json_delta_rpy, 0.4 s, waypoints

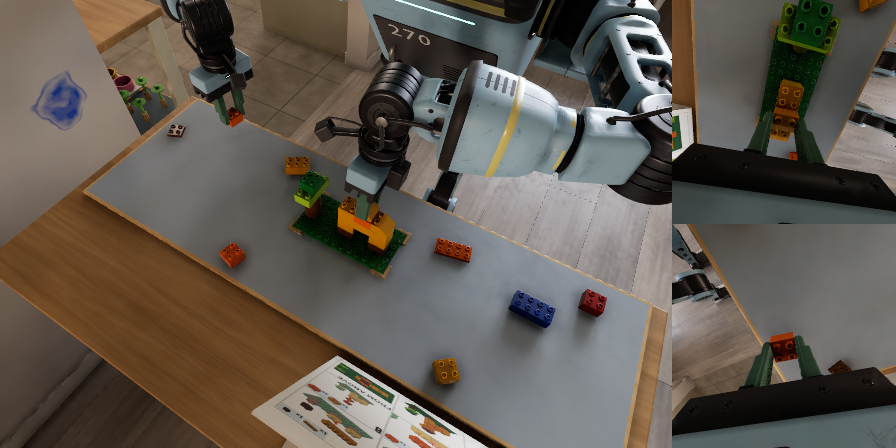R 403 -310 66, -1 0 -100, 98 -19 -1, 30. L 494 69 115, 6 -5 -100, -100 -2 -6, 30. Base. Camera 877 240 660, -49 -29 -82, -53 85 1

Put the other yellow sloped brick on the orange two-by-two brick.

{"right": {"position": {"x": 0.1, "y": -0.3, "z": -0.6}, "grip": 0.00}, "left": {"position": {"x": 0.0, "y": 0.0, "z": -12.0}, "rotation": {"roll": 3.0, "pitch": 3.1, "yaw": 0.0}, "grip": 0.00}, "base": {"forward": -0.6, "left": 0.2, "turn_left": 0.0}}
